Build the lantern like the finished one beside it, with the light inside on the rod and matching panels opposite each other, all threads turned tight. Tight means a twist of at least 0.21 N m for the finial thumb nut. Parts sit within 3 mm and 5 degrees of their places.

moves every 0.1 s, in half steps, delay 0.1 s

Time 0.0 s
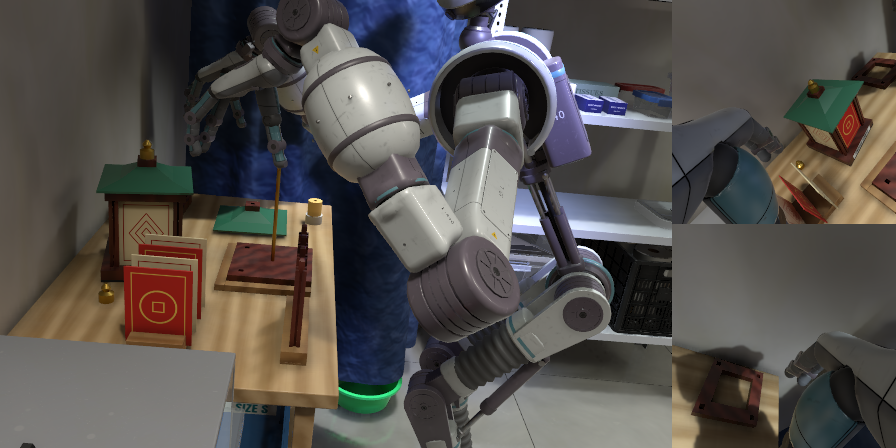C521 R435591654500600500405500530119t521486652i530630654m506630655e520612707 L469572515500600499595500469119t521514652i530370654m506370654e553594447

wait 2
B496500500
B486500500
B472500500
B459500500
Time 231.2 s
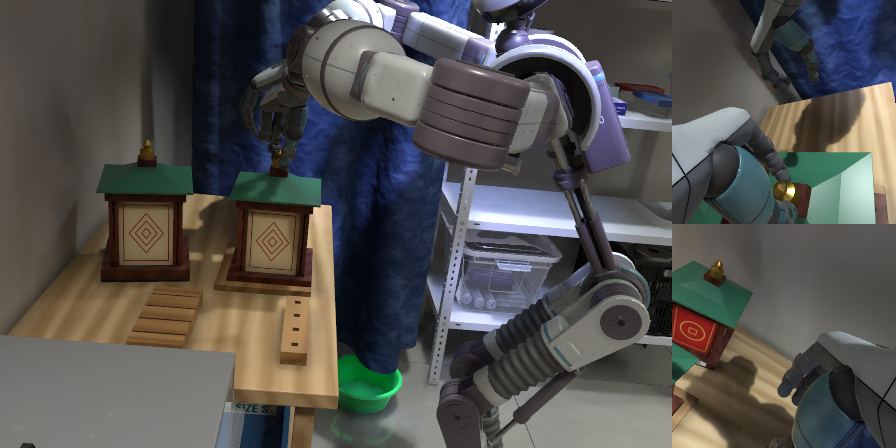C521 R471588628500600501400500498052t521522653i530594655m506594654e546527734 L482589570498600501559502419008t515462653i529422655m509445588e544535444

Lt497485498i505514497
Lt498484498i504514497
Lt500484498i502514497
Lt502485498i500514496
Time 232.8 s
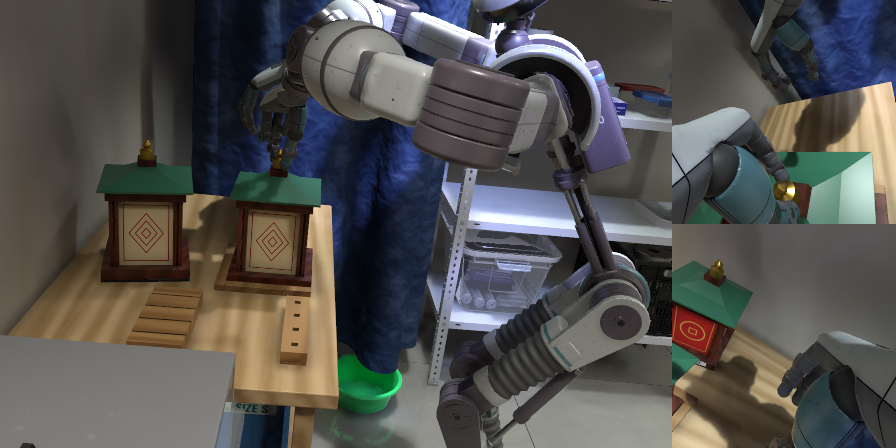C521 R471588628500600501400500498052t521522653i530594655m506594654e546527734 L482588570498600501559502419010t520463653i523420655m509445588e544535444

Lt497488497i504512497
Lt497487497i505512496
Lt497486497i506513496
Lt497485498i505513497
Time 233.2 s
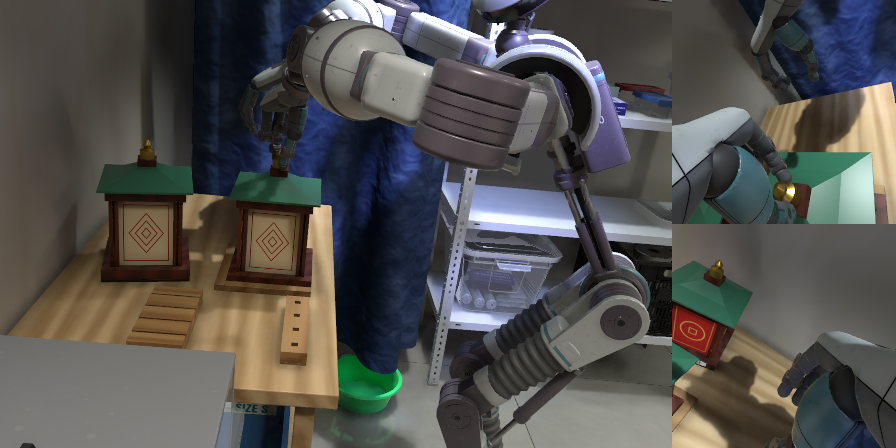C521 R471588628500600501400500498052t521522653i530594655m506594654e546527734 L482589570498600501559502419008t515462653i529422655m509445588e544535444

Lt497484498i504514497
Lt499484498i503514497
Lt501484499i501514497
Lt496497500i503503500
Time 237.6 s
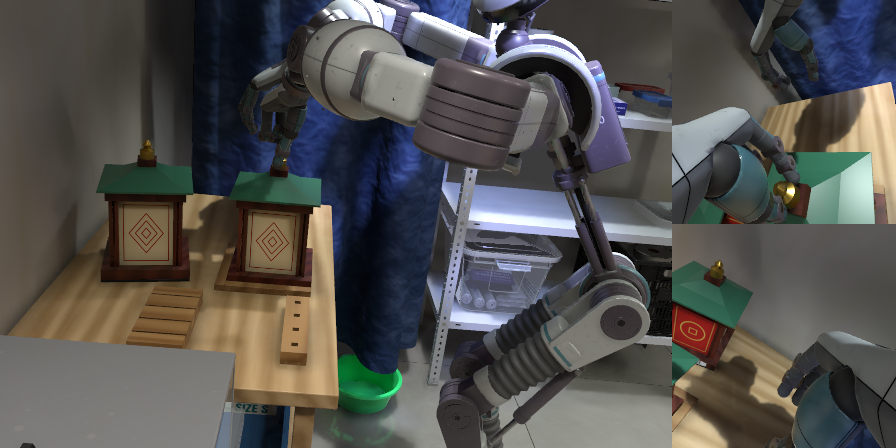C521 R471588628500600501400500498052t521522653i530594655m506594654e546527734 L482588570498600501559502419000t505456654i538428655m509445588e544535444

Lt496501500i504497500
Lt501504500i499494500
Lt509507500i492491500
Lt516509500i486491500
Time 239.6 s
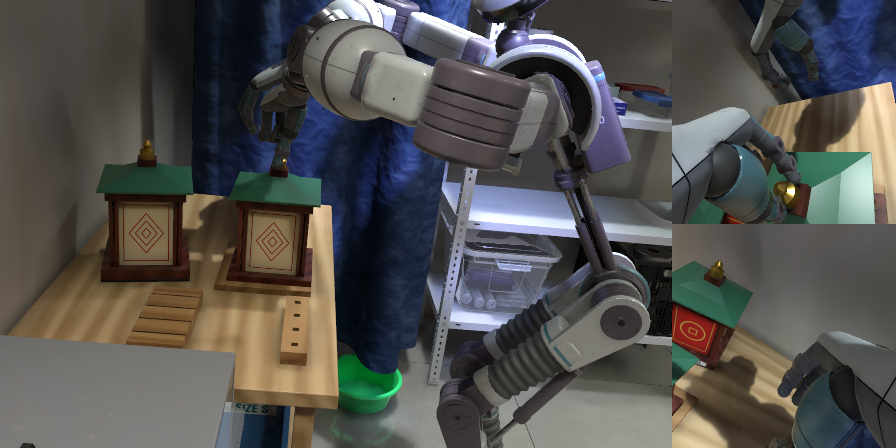C521 R471588628500600501400500498052t521522653i530594655m506594654e546527734 L482588570498600501559502419000t504457654i539428655m509445588e544535444

Lt498503500i501496500
Lt506507500i495492500
Lt514508500i488491500
Lt517508499i485492499
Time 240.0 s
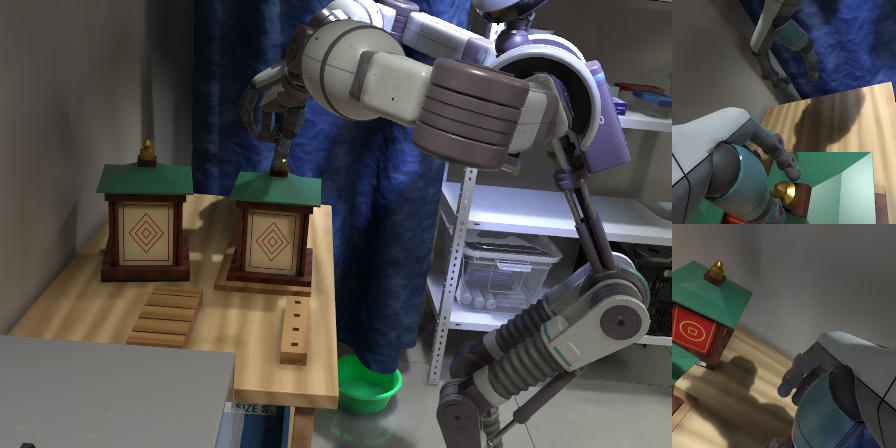C521 R471588628500600501400500498052t521522653i530594655m506594654e546527734 L482589570498600501559502419009t509462654i535420655m509445588e544535444

Lt512504499i488497499
Lt506496499i494505499
Lt503489498i499511498
Lt502487498i501513498
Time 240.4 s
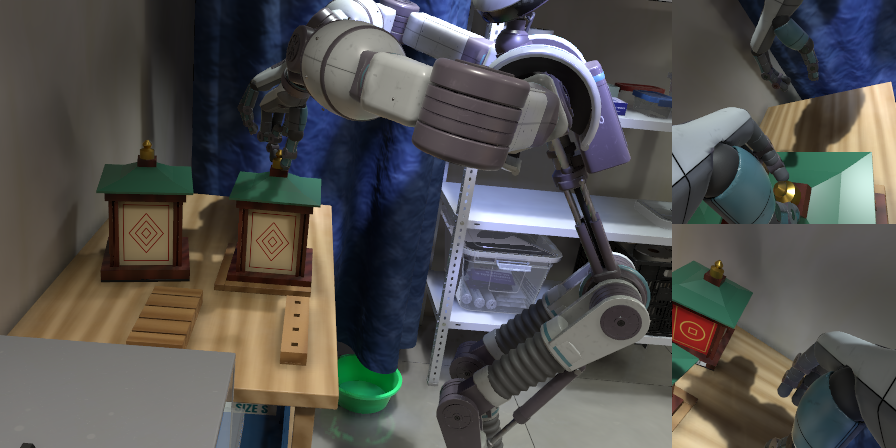C521 R471588628500600501400500498052t521522653i530594655m506594654e546527734 L482589570498600501559502419010t521464653i524420654m509445588e544535444

Lt499488498i502512498
Lt498488498i503512498
Lt497487497i504512497
Lt497486497i505513497
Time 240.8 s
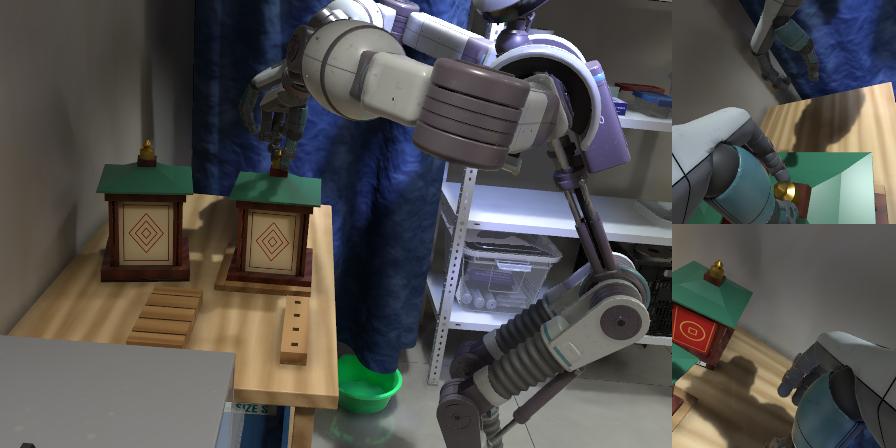C521 R471588628500600501400500498052t521522653i530594655m506594654e546527734 L482589570498600501559502419009t517463654i526421655m509445588e544535444

L500502500t497485497i505513496
Lt497484498i505514497
Lt498484498i503514497
Lt500484498i502514497
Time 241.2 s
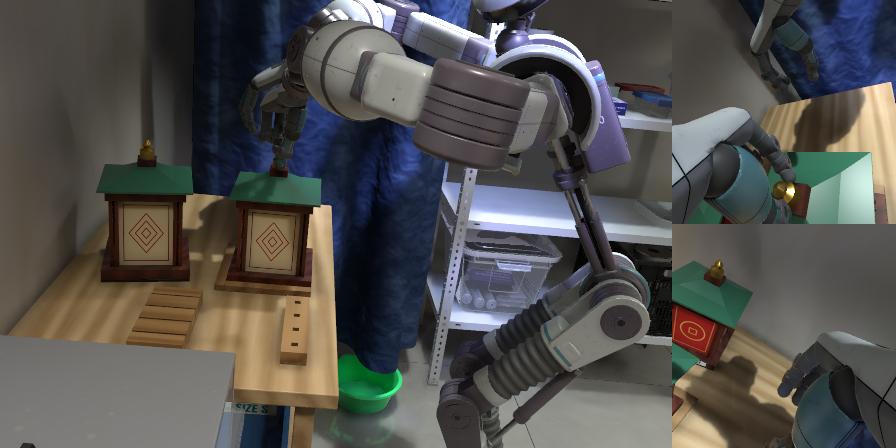C521 R471588628500600501400500498052t521522653i530594655m506594654e546527734 L482589570498600501559502419003t509459654i535425655m509445588e544535444

Lt502485498i500513496
Lt497498500i504501500
Lt495501500i504498500
Lt497502500i503496500
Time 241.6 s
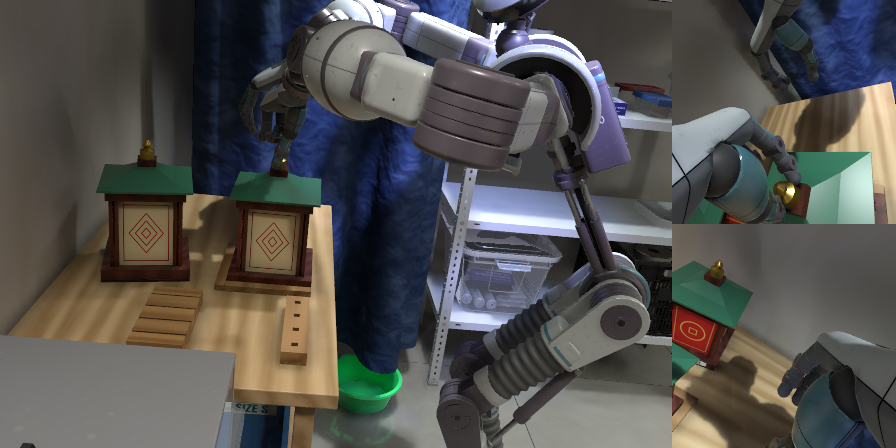C521 R471588628500600501400500498052t521522653i530594655m506594654e546527734 L482589570498600501559502419000t502457654i541427655m509445588e544535444

Lt503505500i498493500
Lt511509500i491491500
Lt516510500i485491500
Lt514506500i486496500
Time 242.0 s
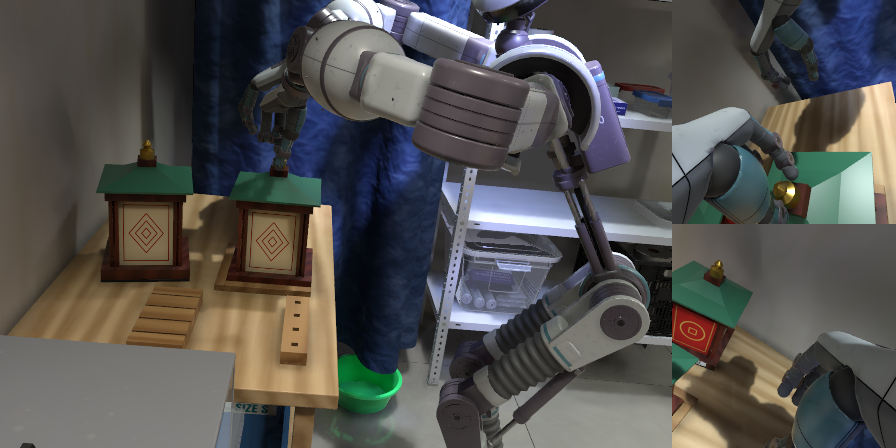C521 R471588628500600501400500498052t521522653i530594655m506594654e546527734 L482589570498600501559502419014t515465654i529417655m509445588e544535444

Lt509499499i492502499
Lt504491498i497509498
Lt502487498i500513498
Lt499488498i501512498
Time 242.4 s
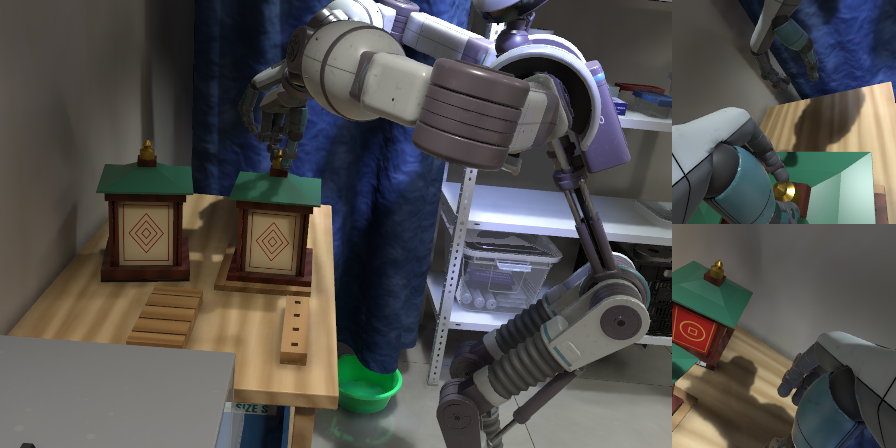C521 R471588628500600501400500498052t521522653i530594655m506594654e546527734 L482589570498600501559502419010t521463653i523420654m509445588e544535444

Lt498488498i502512498
Lt497488497i504512497
Lt497487497i505512497
Lt497486497i506513497
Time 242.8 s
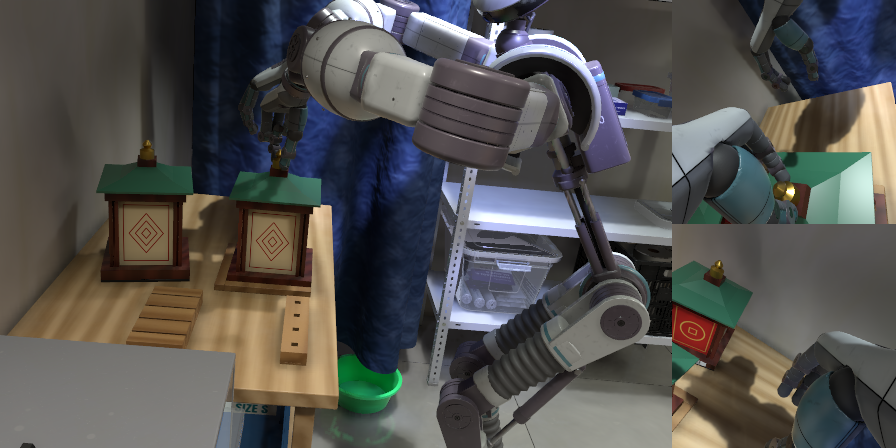C521 R471588628500600501400500498052t521522653i530594655m506594654e546527734 L482589570498600501559502419009t517463653i526421655m509445588e544535444

Lt497485498i506514497
Lt497484498i504514497
Lt499484498i503514496
Lt501484498i500513496
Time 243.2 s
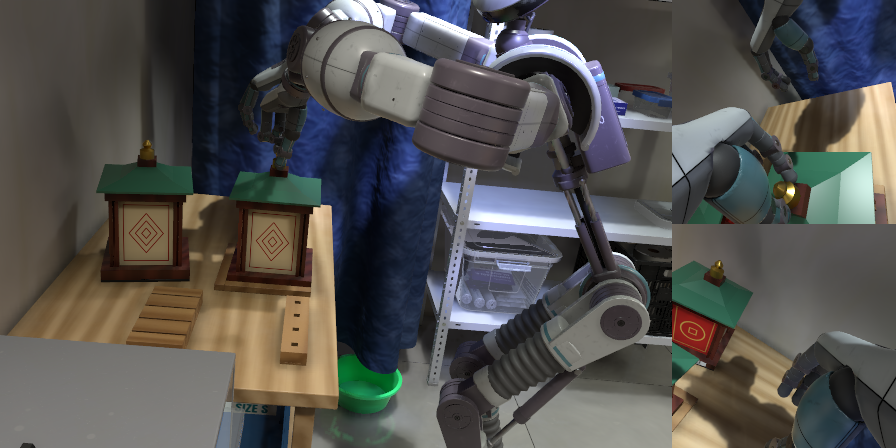C521 R471588628500600501400500498052t521522653i530594655m506594654e546527734 L482589570498600501559502419002t508458654i536426655m509445588e544535444

Lt496496500i503502500
Lt496499500i504499500
Lt496501500i505498500
Lt500504500i501496500
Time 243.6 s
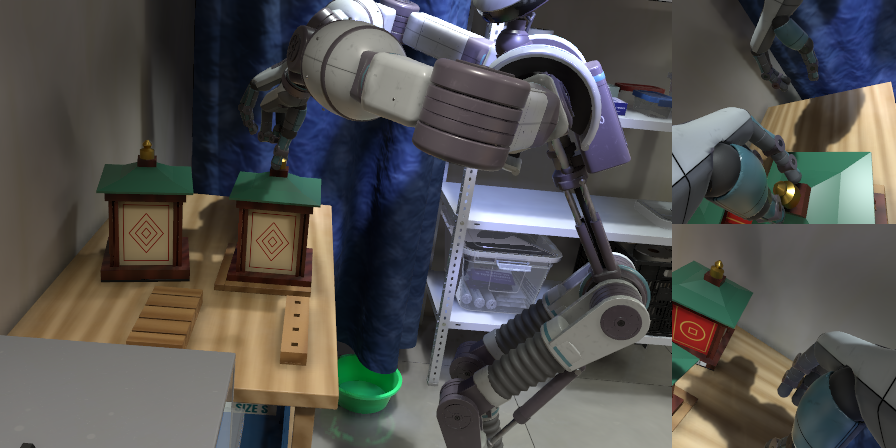C521 R471588628500600501400500498052t521522653i530594655m506594654e546527734 L482589570498600501559502419000t502457654i541427655m509445588e544535444

Lt507508500i493492500
Lt514509500i486491500
Lt516508499i484493500
Lt511502499i489499500
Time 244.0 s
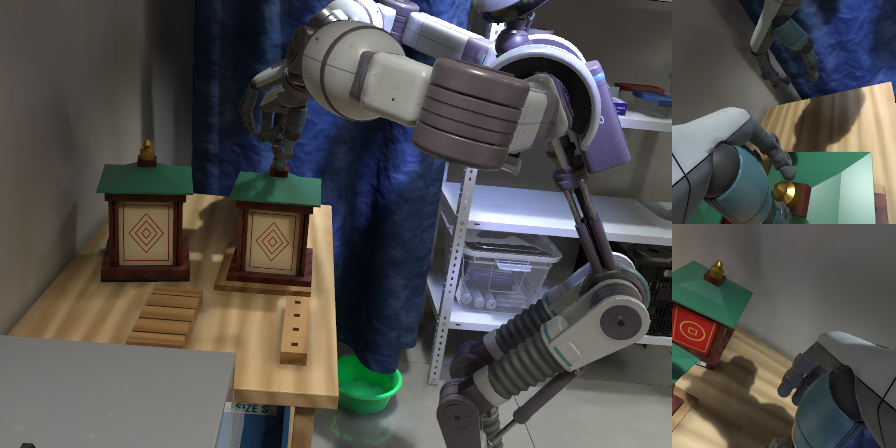C521 R471588628500600501400500498052t521522653i530594655m506594654e546527734 L482589570498600501559502419014t516465654i528417655m509445588e544535444

Lt506495499i496506499
Lt503488498i500512498
Lt502487498i501513498
Lt499488497i502512497
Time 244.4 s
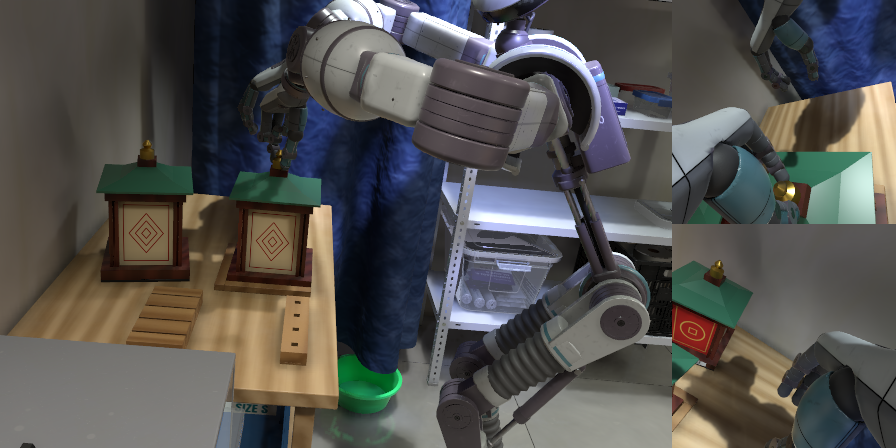C521 R471588628500600501400500498052t521522653i530594655m506594654e546527734 L482589570498600501559502419010t521463653i523420655m509445588e544535444

Lt497488497i503512497
Li505512497
Lt496486498i505513497
Lt496485498i505513497
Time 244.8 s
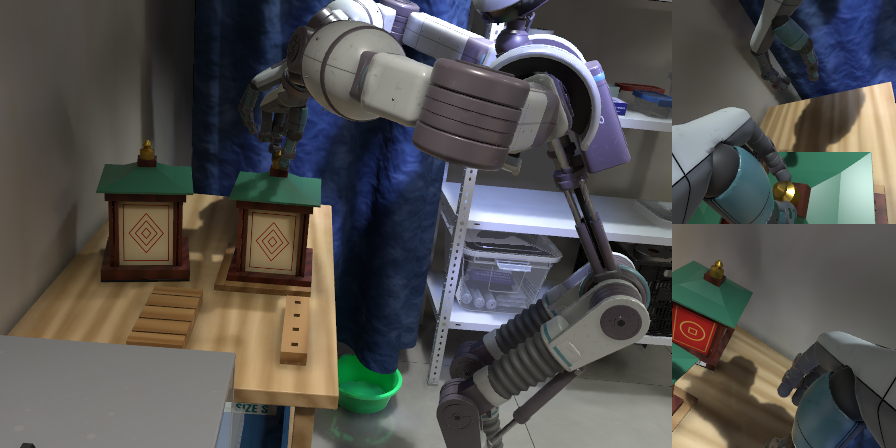C521 R471588628500600501400500498052t521522653i530594655m506594654e546527734 L482589570498600501559502419008t515462653i528422655m509445588e544535444

Lt497484498i504514497
Lt499484498i504514497
Lt501484498i502514496
Li500513496
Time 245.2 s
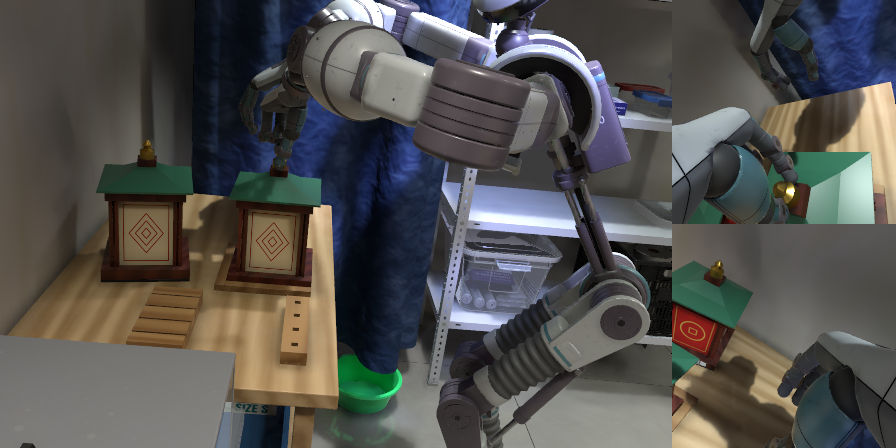C521 R471588628500600501400500498052t521522653i530594655m506594654e546527734 L482589570498600501559502419000t506456654i537428655m509445588e544535444

Lt496498500i503500500
Lt495501500i505498500
Lt497503500i503496500
Lt504506500i497493500
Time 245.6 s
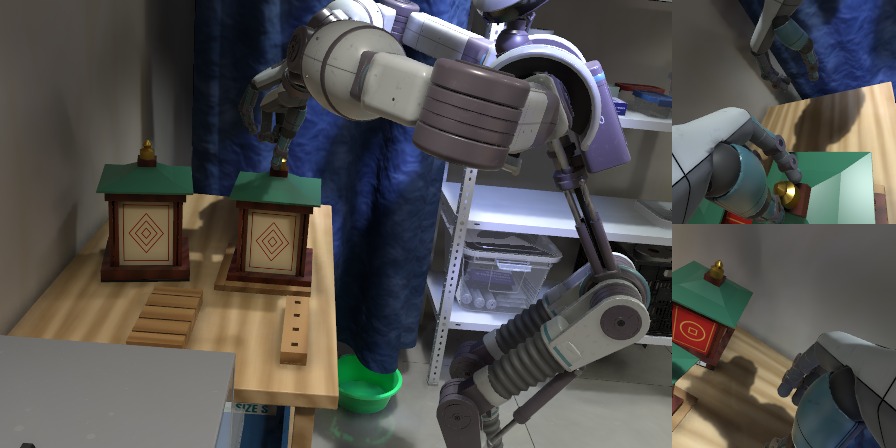C521 R471588628500600501400500498052t521522653i530594655m506594654e546527734 L482589570498600501559502419001t502457654i542426655m509445588e544535444

Lt512509500i489491500
Lt516509500i484492500
Lt514505499i487496500
Lt508498499i493503499
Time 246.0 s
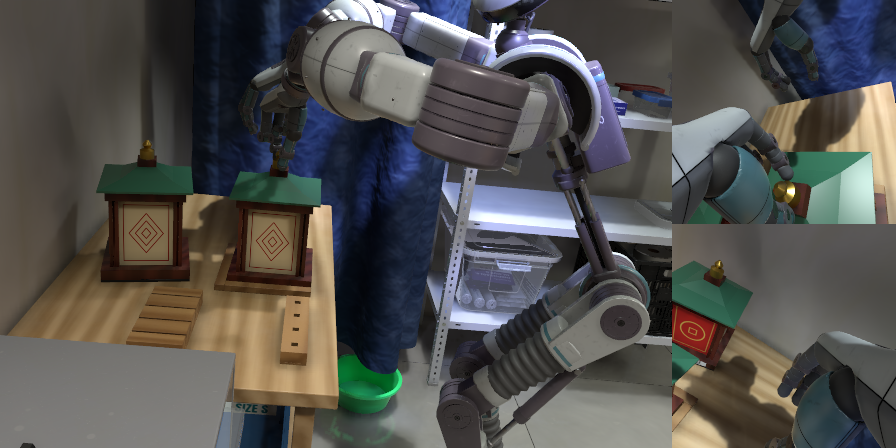C521 R471588628500600501400500498052t521522653i530594655m506594654e546527734 L482589570498600501559502419015t518466654i526417655m509445588e544535444

Lt504490498i498510498
Lt502487498i501513498
Lt499488498i502512498
Lt498488497
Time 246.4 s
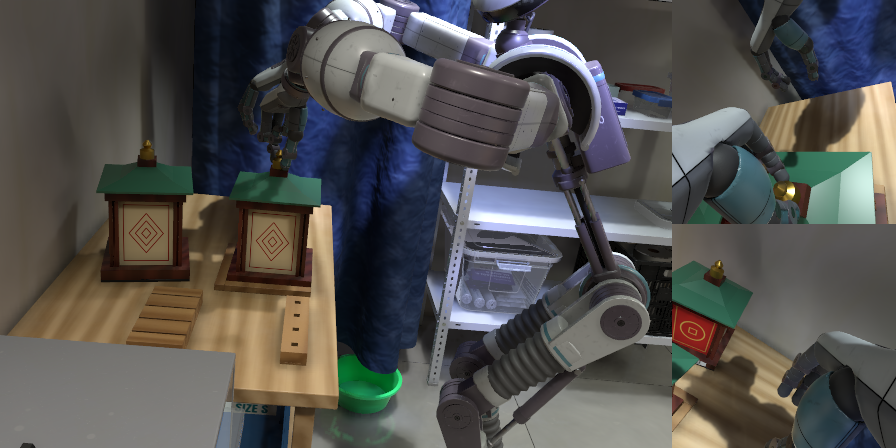C521 R471588628500600501400500498052t521522653i530594655m506594654e546527734 L482589570498600501559502419010t521463654i524420655m509445588e544535444

Lt497488497i504512497
Lt497487497i505513497
Lt496486498i505513497
Lt497484498i505514497
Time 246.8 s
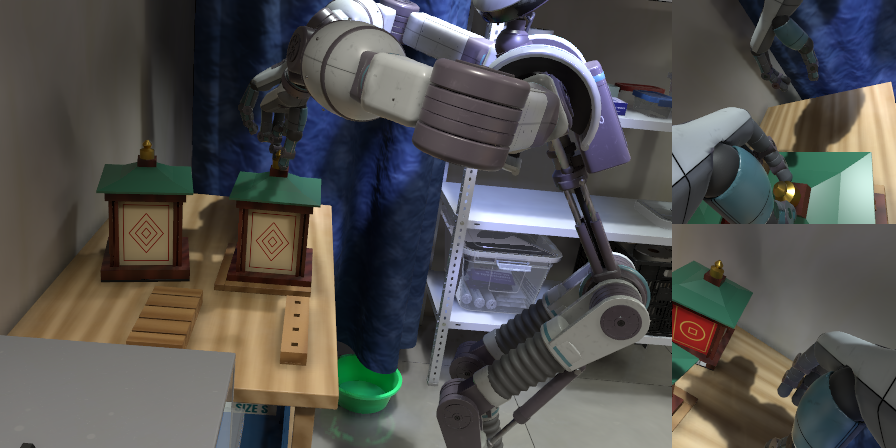C521 R471588628500600501400500498052t521522653i530594655m506594654e546527734 L482589570498600501559502419008t514462653i530422655m509445588e544535444

Lt498484498i504514497
Lt499483498i502514497
L498502500i500513496
Lt496497500i503502500
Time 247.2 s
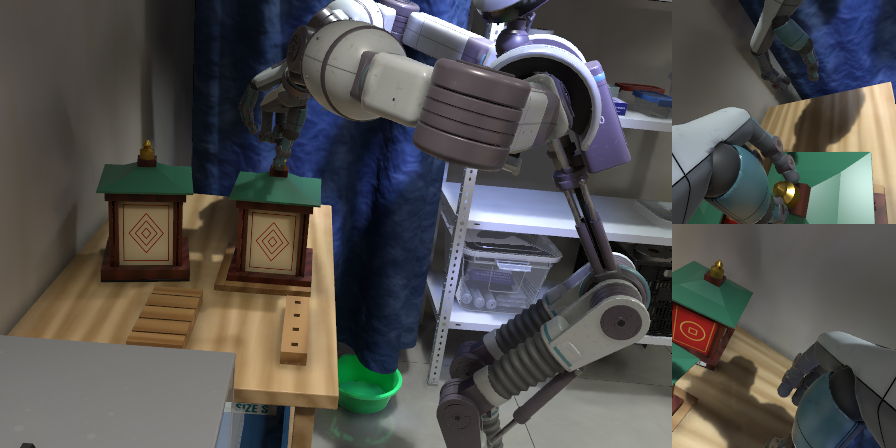C521 R471588628500600501400500498052t521522653i530594655m506594654e546527734 L482589570498600501559502419000t506457654i537428655m509445588e544535444

Lt495500500i504499500
Lt496501500i504497500
Lt501504500i499494500
Lt509507500i492491500
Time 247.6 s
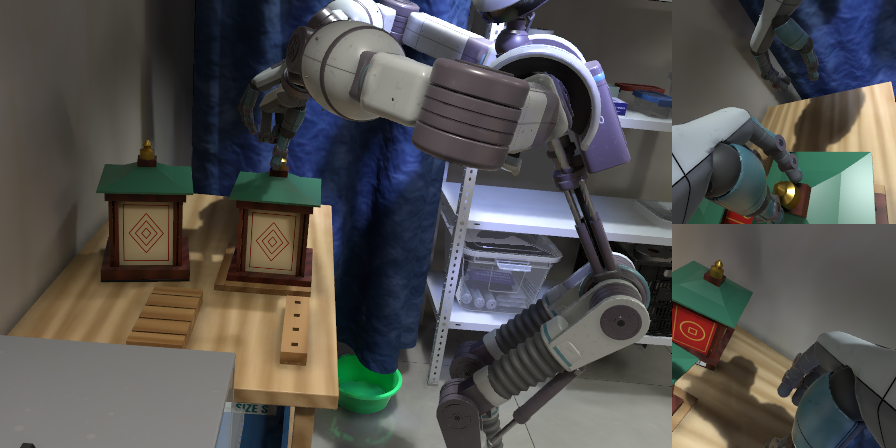C521 R471588628500600501400500498052t521522653i530594655m506594654e546527734 L482589570498600501559502419004t503459654i540424655m509445588e544535444

Lt515509500i485491500
Lt516508499i486494500
Lt511501499i491500499
Lt505493498i496508498
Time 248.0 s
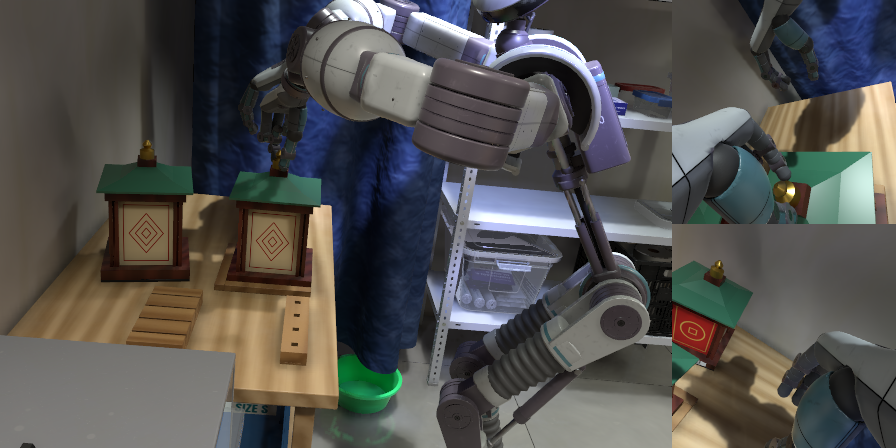C521 R471588628500600501400500498052t521522653i530594655m506594654e546527734 L482589570498600501559502419015t520466653i525417655m509445588e544535444

Lt502487498i500513498
Lt499487498i501513498
Lt498488498i502512498
Lt497488497i503512497
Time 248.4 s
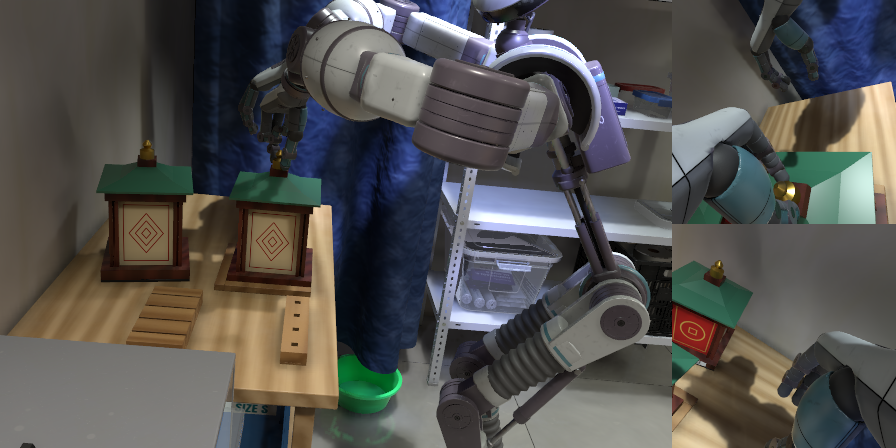C521 R471588628500600501400500498052t521522653i530594655m506594654e546527734 L482589570498600501559502419010t520463654i523421655m509445588e544535444

Lt497487497i505512497
Lt497486497i506513496
Lt497485498i506513497
Lt497484498i504514497
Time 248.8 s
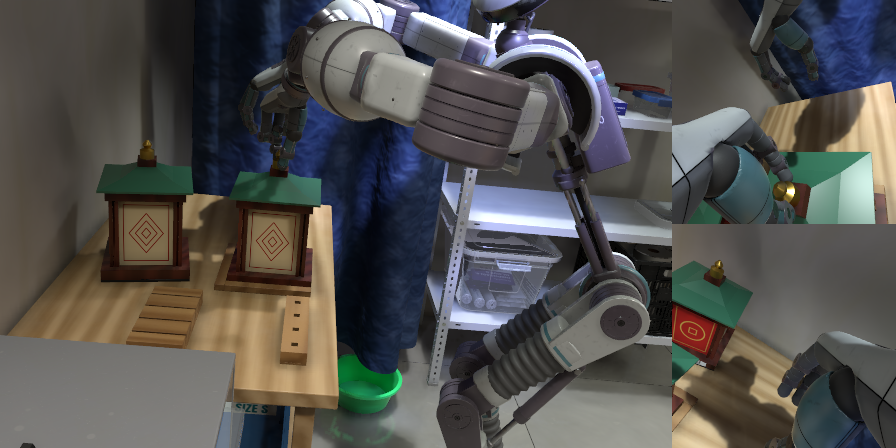C521 R471588628500600501400500498052t521522653i530594655m506594654e546527734 L482589570498600501559502419007t513461653i531423655m509445588e544535444

Lt498483498i503514497
Lt500484498i501514497
Lt496496500i503503500
Lt496499500i504500500
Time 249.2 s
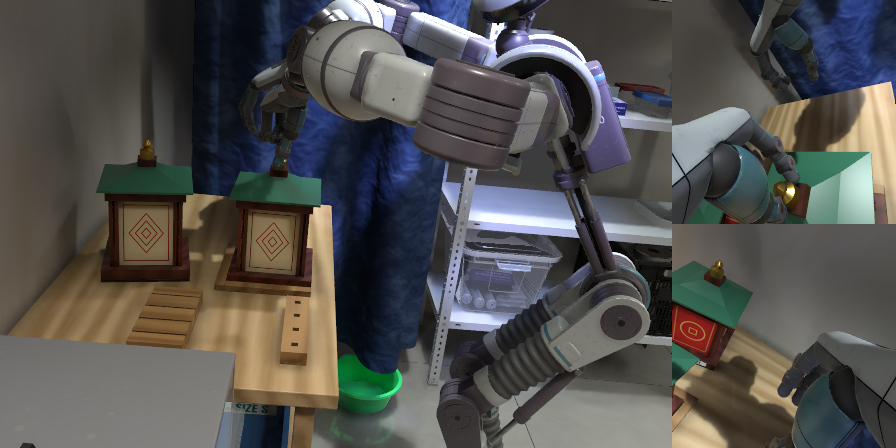C521 R471588628500600501400500498052t521522653i530594655m506594654e546527734 L482589570498600501559502419000t505457654i538428655m509445588e544535444

Lt496500500i505498500
Lt499502499i502496499
Lt506506500i495492500
Lt513509500i487491500
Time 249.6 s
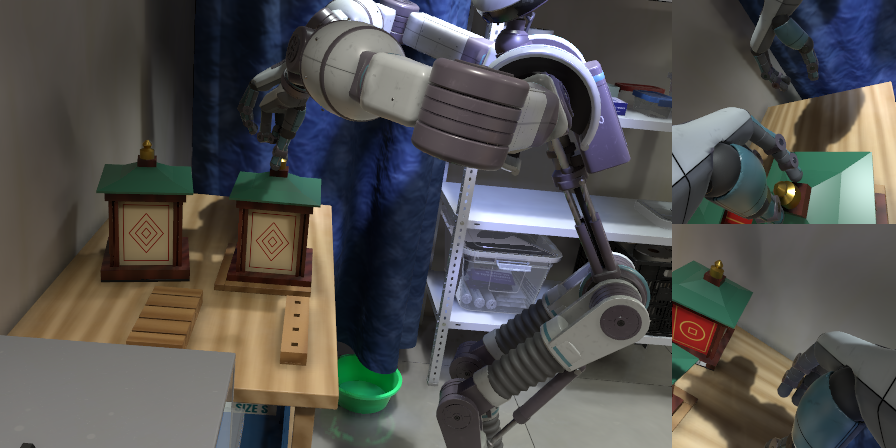C521 R471588628500600501400500498052t521522653i530594655m506594654e546527734 L482589570498600501559502419006t506460654i538421655m509445588e544535444

Lt516509500i484492500
Lt512504499i488498499
Lt507496499i495505499
Lt503489498i499511498
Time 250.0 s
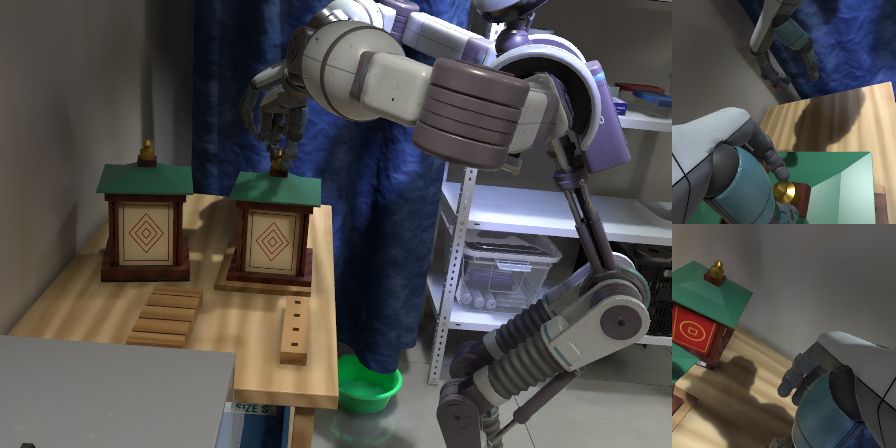C521 R471588628500600501400500498052t521522653i530594655m506594654e546527734 L482589570498600501559502419013t520465653i524418654m509445588e544535444

Lt502487498i501513498
Lt499488498i502512498
Lt498488497
Lt497487497i504512497
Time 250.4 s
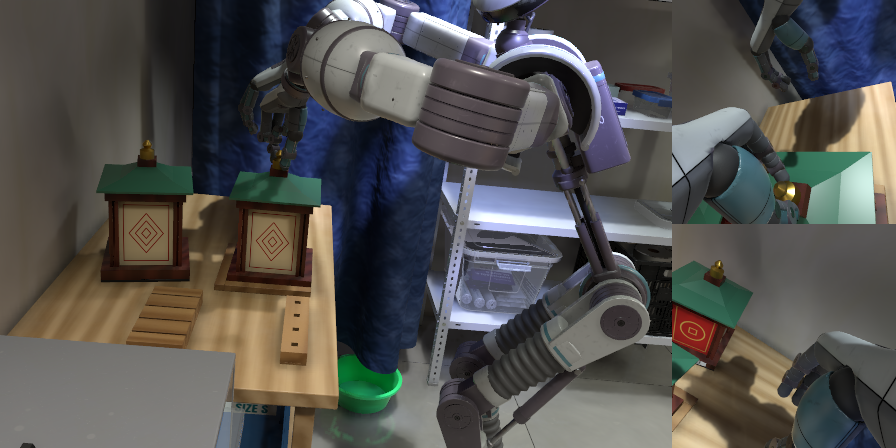C521 R471588628500600501400500498052t521522653i530594655m506594654e546527734 L482589570498600501559502419010t519463654i524421655m509445588e544535444

Lt497486497i505513496
Lt497485498i506513497
Lt497484498i505514497
Lt499484498i504514497
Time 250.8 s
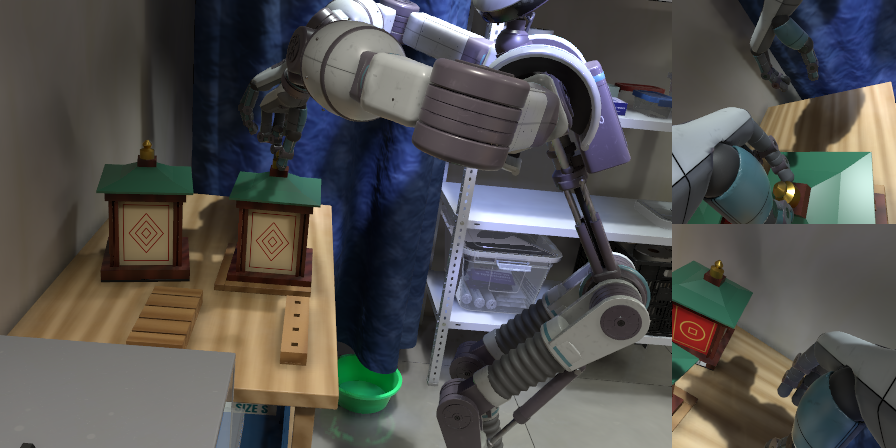C521 R471588628500600501400500498052t521522653i530594655m506594654e546527734 L482589570498600501559502419005t511460654i532424655m509445588e544535444

Lt500484498i502514497
Lt502485498
Lt496497500i503501500
Lt495500500i504498500
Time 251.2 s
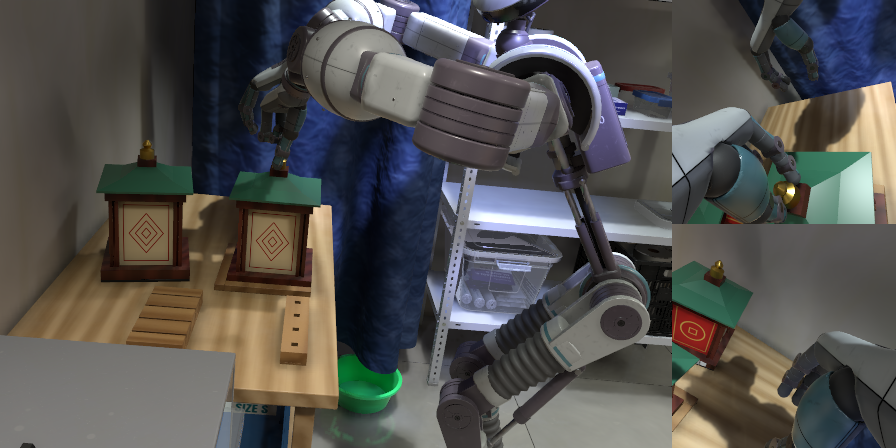C521 R471588628500600501400500498052t521522653i530594655m506594654e546527734 L482589570498600501559502419000t505456654i538428655m509445588e544535444

Lt497502500i504497500
Lt502505500i498494500
Lt510508500i490491500
Lt516509500i485491500
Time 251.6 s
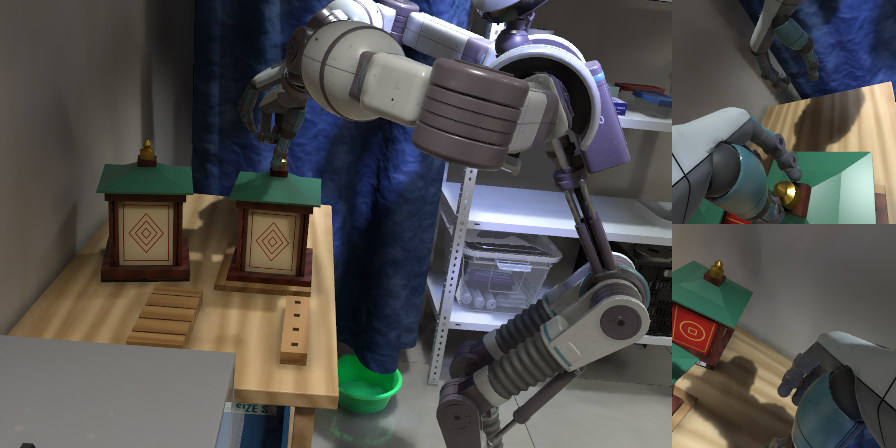C521 R471588628500600501400500498052t521522653i530594655m506594654e546527734 L482589570498600501559502419009t509462654i534420655m509445588e544535444

Lt515506499i486495499
Lt509500499i492502499
Lt504492498i497509498
Lt502487498i500513498
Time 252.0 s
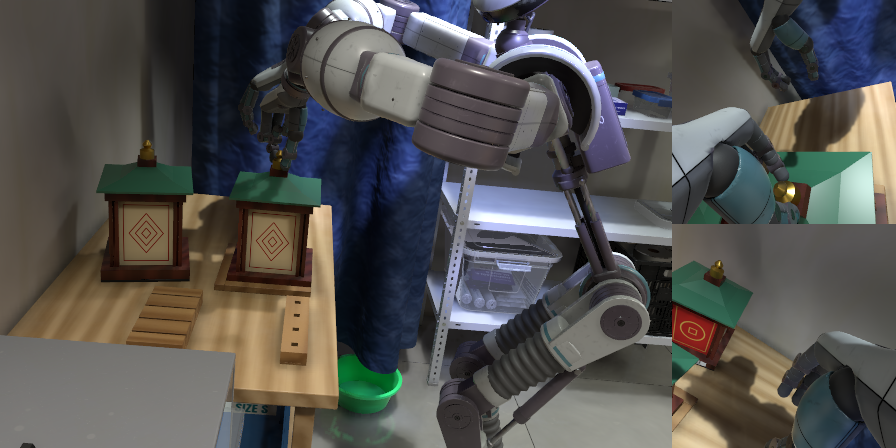C521 R471588628500600501400500498052t521522653i530594655m506594654e546527734 L482589570498600501559502419012t520465653i523419654m509445588e544535444

Lt500487498i502512498
Lt499488498i503512498
Lt498488497i504512497
Lt497487497i505512497
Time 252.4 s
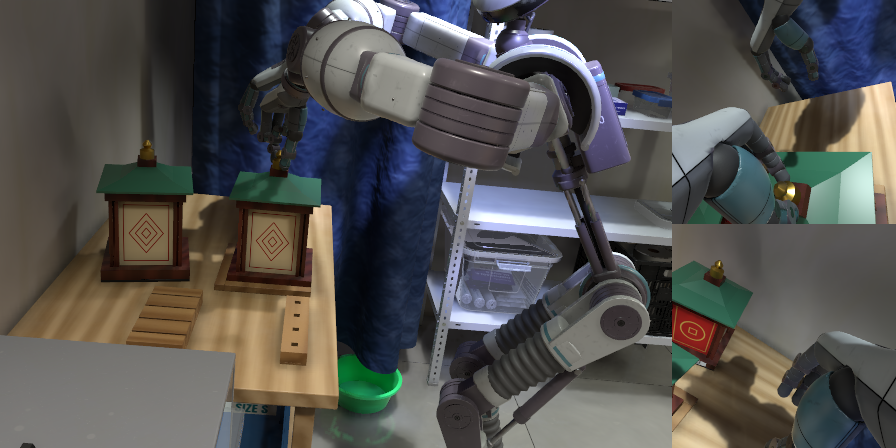C521 R471588628500600501400500498052t521522653i530594655m506594654e546527734 L482589570498600501559502419009t518463654i525421655m509445588e544535444

Lt496486497i505513496
Lt497484498i505513497
Lt498484498i504514497
Lt499484498i503514497
